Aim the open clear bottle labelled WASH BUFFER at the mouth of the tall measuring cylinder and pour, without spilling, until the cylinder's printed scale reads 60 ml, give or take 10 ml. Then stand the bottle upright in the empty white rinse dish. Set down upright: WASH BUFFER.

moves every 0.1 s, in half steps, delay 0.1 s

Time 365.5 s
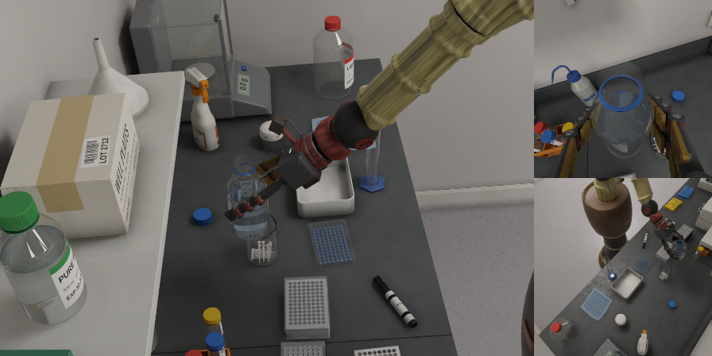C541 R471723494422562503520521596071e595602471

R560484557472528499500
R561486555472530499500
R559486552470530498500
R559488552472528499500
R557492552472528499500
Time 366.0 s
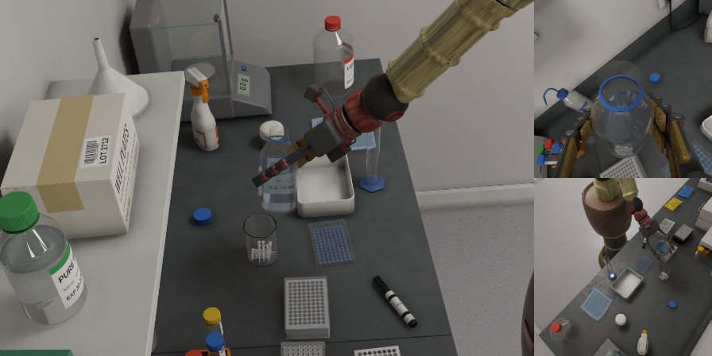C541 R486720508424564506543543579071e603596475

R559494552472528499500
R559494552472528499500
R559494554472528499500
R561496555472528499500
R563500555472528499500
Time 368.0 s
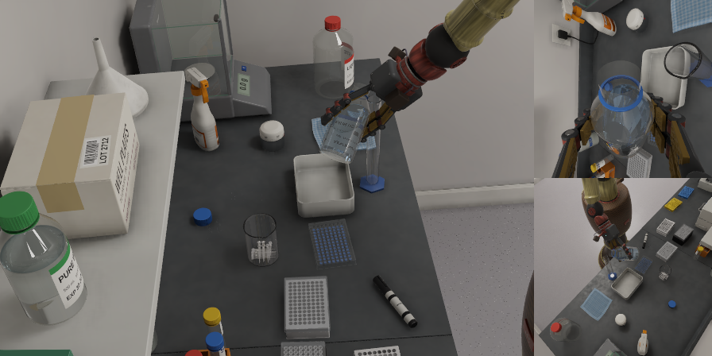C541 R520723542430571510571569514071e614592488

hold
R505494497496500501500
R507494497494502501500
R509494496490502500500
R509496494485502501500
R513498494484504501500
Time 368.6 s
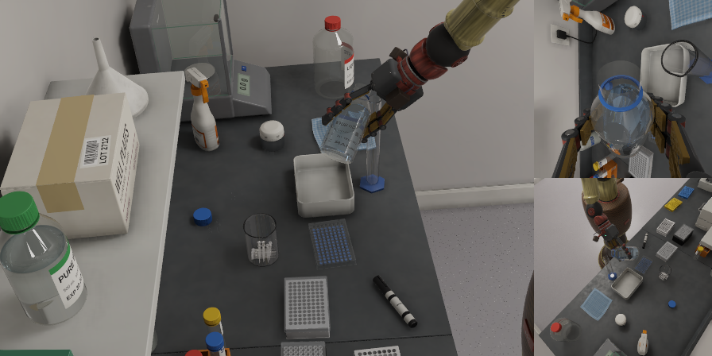C541 R521723542430571507572569509071e614592489

R515502497482506500500
R517502495480506500500
R515502495480504500500
R513496496479504502500
R509492496481502502500
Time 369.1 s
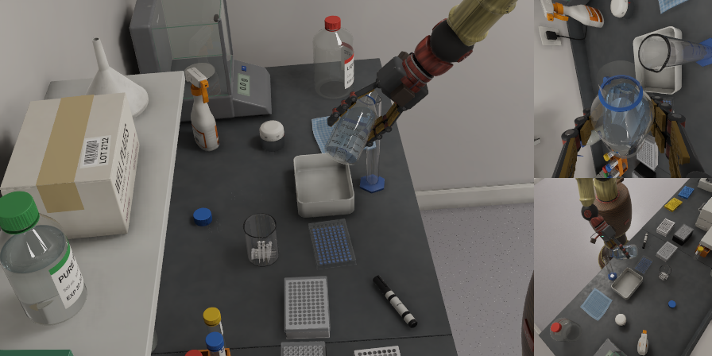C541 R524724541430571498571570494071e614593493

R507488495485500505500
R505486495489500506500
R503486494489500506500
R501486496491500506500
R502488498493500505500
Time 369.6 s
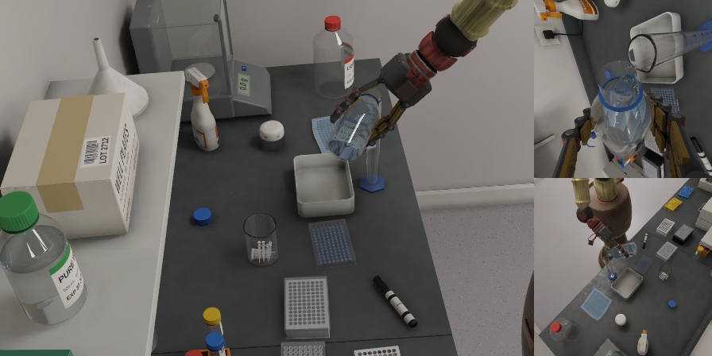C541 R525723540427568489569571485071e615594496

R502488498493500505500
hold
R503492496497500504500
R503492496498500502500
hold
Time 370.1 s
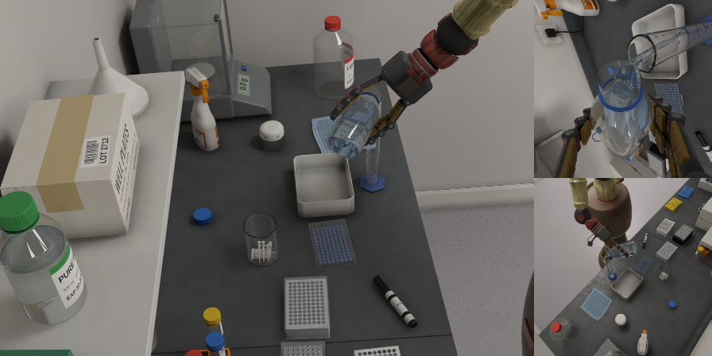C541 R525721540425565487566573482071e615594497

R502492498
hold
R502494498498500502500
hold
hold
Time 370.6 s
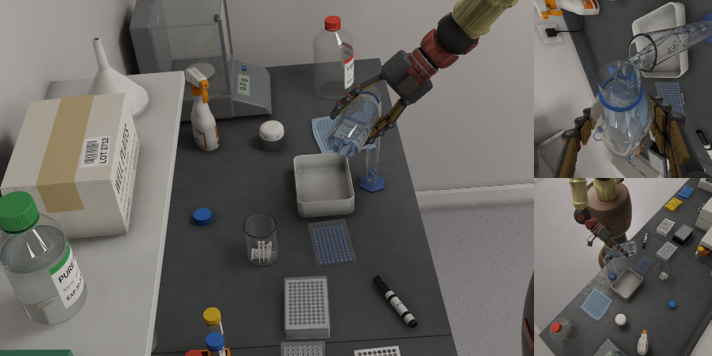C541 R525721540425564486566573481071e615594498

R503492496
hold
hold
R502494498498500502500
hold
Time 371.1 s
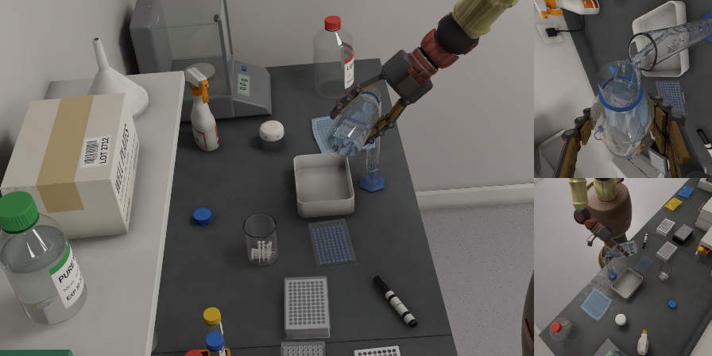C541 R525721540425564485566573481071e615594497

hold
hold
R505494497
hold
R505494497498500502500
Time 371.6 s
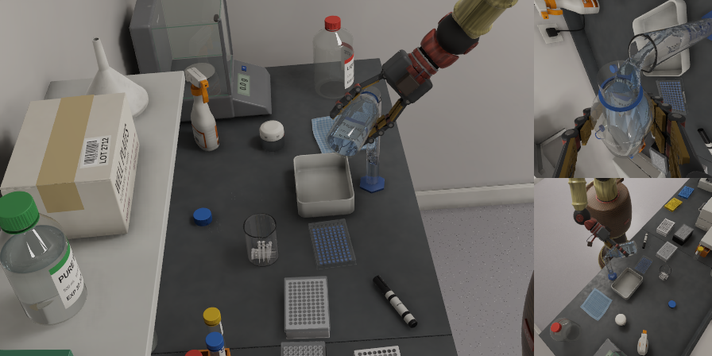C541 R525721540424564485566573480071e615594498

R502494498
R502494498
hold
hold
hold
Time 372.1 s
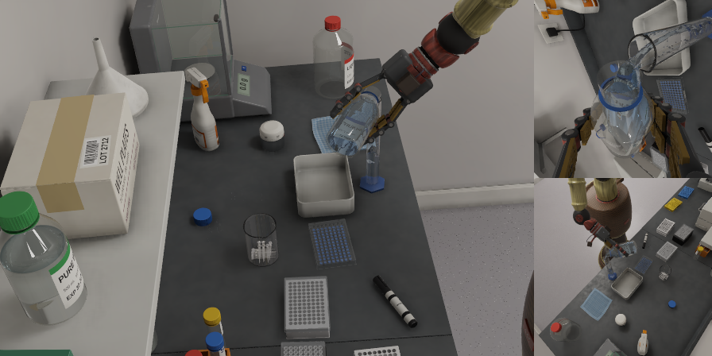C541 R525720540424563484565573479071e615594498

R502494498498500502500
R502494498
hold
hold
R505494497
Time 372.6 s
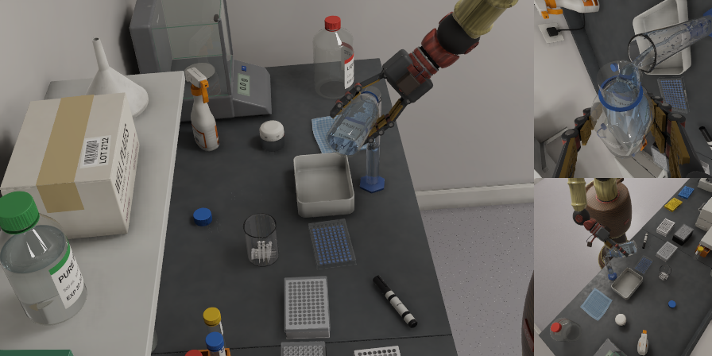C541 R524720540424563484565573478071e615595498

R505492497
hold
R502494498498500502500
hold
R502494498
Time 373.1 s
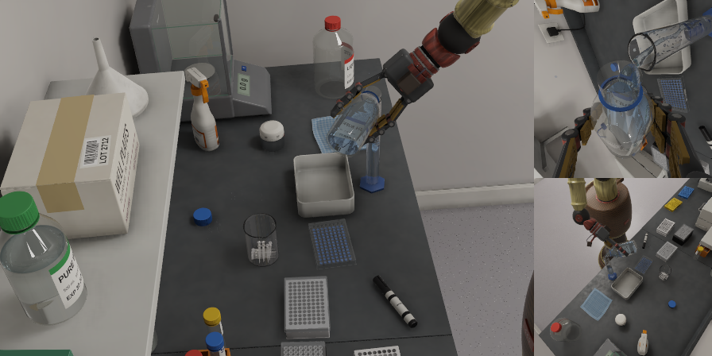C541 R525720540423562483564573478071e615595499

hold
R503494496
R503502496507500497500
R504508499513500494500
R504508499516500491500
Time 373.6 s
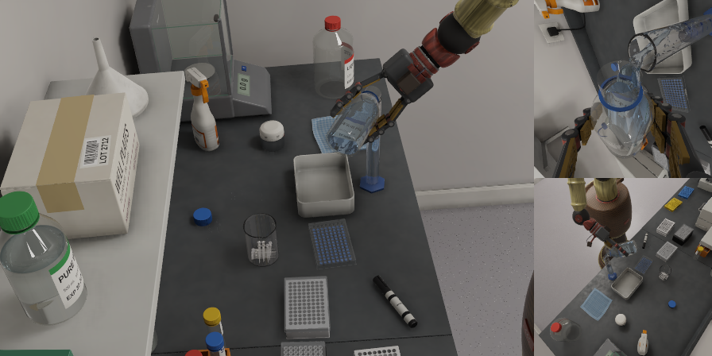C541 R525721540424564485565573480071e615594497

R504506501518500489500
R504500501516500489500
R504496499512502492500
hold
hold
